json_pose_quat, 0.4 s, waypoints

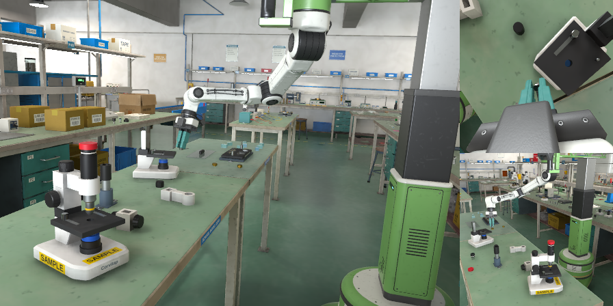R 841 -109 144, 10 33 -94, 95 -32 -1, 13. Base. Camera 238 1371 422, 25 -95 -19, -97 -26 5
{"arm": {"position": [0.841, -0.109, 0.144], "rotation": [0.104, -0.801, -0.574, -0.138], "gripper": 0.013}, "base": [0.000, 0.000, 0.000]}

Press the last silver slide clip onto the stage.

{"arm": {"position": [0.905, -0.115, 0.149], "rotation": [0.069, -0.910, -0.376, -0.160], "gripper": 0.000}}
